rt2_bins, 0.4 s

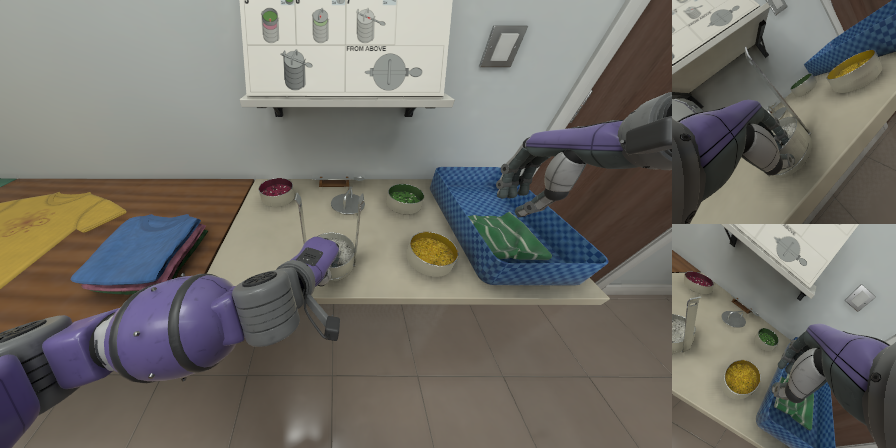R 469 -273 1042, 13 1 -99, 99 8 13, 24, tips 15 27 124, 21 66 125, 4 66 126, -13 67 122. L 485 14 843, 37 -11 -92, -86 34 -39, 11, tips 16 -34 124, 21 -61 125, 3 -59 124, -12 -59 121. Base. Head 0 42. Camera 191 0 1243, 74 0 -67, 0 -100 0

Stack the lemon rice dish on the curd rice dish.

0 130 130 117 128 124 133 209 128 134 127 128 125 127 128 125 127 128 128 128 128 128 141 128 128 128 200 129 129 128 128 126 128 129 125 129 128 125 129 128 128 128 128 128
